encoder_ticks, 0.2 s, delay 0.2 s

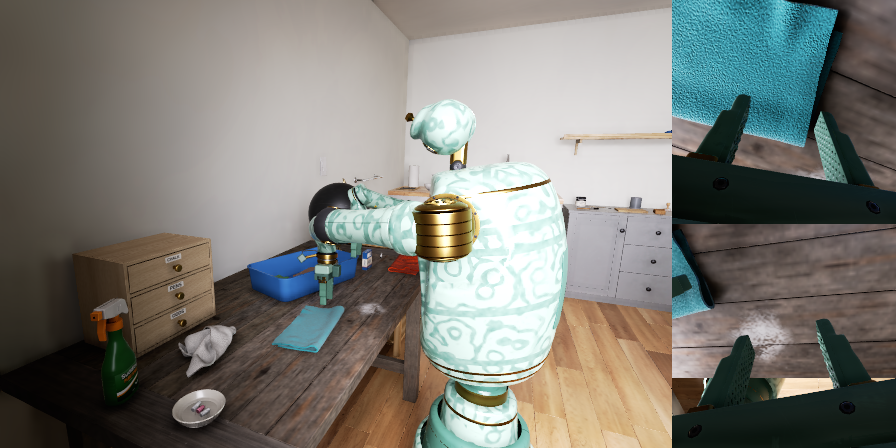R joints 63 57 -45 110 126 -128 84, 465 -295 172, 0 13 -99, 11 -99 -13, 54. L joints 94 -19 -112 49 126 -90 102, 494 -110 60, -2 8 -100, 14 -99 -8, 56. Torso joints 278. Base. Camera -23 922 539, 42 -89 -19, -91 -42 0
2761,2696,1531,3303,3486,595,3004,54,3120,1832,768,2602,3480,1020,3211,56,278,0,0,2048

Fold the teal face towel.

2761,2696,1531,3303,3486,594,3005,54,3056,1791,759,2499,3447,1037,3158,56,278,0,0,2048
